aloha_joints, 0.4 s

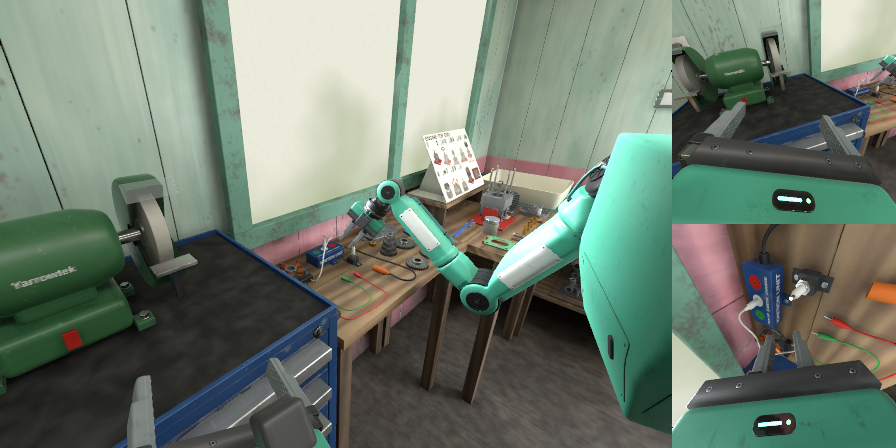R joints 27 9 7 104 22 -98 -90, 673 -308 103, 55 20 -81, -83 5 -56, 26. L joints 12 7 38 134 69 -84 129, 512 347 282, 86 -51 -7, -50 -79 -34, 110. Torso joints 603. Base. Camera 320 482 539, 41 -82 -40, -89 -45 1
[0.205, 0.122, 0.661, 2.331, 1.212, -1.461, 2.243, 1.00, 0.474, 0.161, 0.125, 1.811, 0.381, -1.713, -1.578, 0.24, 0.603, 0.000, 0.000, 0.000]

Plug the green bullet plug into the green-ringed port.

[0.205, 0.122, 0.661, 2.330, 1.212, -1.461, 2.242, 1.00, 0.449, 0.229, -0.017, 1.867, 0.350, -1.706, -1.728, 0.24, 0.603, 0.000, 0.000, 0.000]
